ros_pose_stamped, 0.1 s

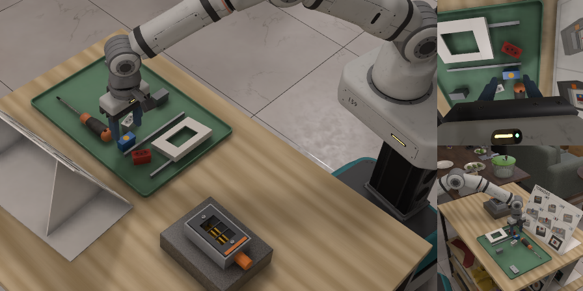R 692 -274 65, 0 0 -100, 99 15 0, 56. Camera 1292 722 1320, -44 -49 -75, -79 61 6
pose: {position: {x: 0.6919, y: -0.2739, z: 0.0648}, orientation: {x: -0.653, y: -0.757, z: 0.001, w: 0.001}}
gripper: {position: 0.0565}

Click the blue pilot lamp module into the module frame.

pose: {position: {x: 0.6920, y: -0.2738, z: 0.0619}, orientation: {x: -0.653, y: -0.757, z: 0.001, w: 0.001}}
